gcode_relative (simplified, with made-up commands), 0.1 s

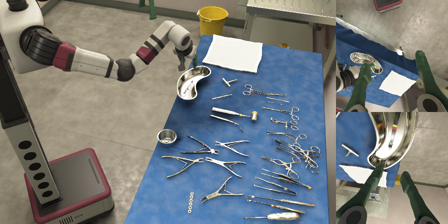R 641 -214 118, 39 29 -88, -60 80 0, 41. L 526 -46 307, 0 0 -100, 0 100 0, 100. Camera 28 -1239 997, 32 63 -71, 90 -44 1

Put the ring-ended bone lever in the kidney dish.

T1 G91 G1 X-2.6 Y0.2 Z4.2 A-0.1 B-0.1 C-0.1 S76.2
